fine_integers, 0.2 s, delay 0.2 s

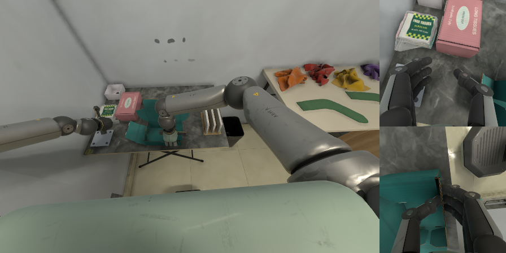R 469 72 64, 4 0 -100, -99 11 -4, 0, tips 0 -9 141, 23 5 145, 0 6 145, -23 6 145. L 603 434 115, 64 7 -77, 12 -99 1, 44, tips 0 31 145, 23 -30 146, 0 -30 147, -23 -30 146. Camera 123 -3 753, 54 -4 -84, -8 -100 0
46864,7193,6415,-20770,23152,-403,0,0,-894,14099,2303,532,14502,0,586,14542,-2303,631,14524,60254,43438,11515,-29180,-1736,-10588,4356,0,3134,14518,2303,-2972,14650,0,-2992,14664,-2303,-2980,14631

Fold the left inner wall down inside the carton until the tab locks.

46921,7198,5873,-20742,23172,-416,0,0,613,13305,2303,-559,13965,0,-494,14055,-2303,-553,13954,60694,43370,5058,-29166,-1731,-10604,4364,0,3151,14512,2303,-3032,14641,0,-3002,14657,-2303,-2990,14625
